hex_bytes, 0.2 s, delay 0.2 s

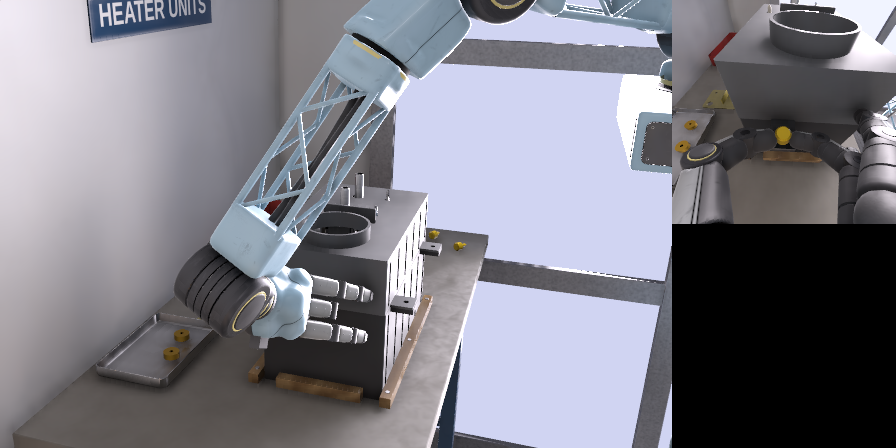R -51 489 948, 26 50 83, 96 -1 -29, 14, tips 0 -21 158, 30 99 174, 0 16 160, -30 99 174. Base. Camera 651, 1 35 94, 100 -2 0

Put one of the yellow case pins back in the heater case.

800800800800800800E1B8007EE80080080080080081080A800800800800800800
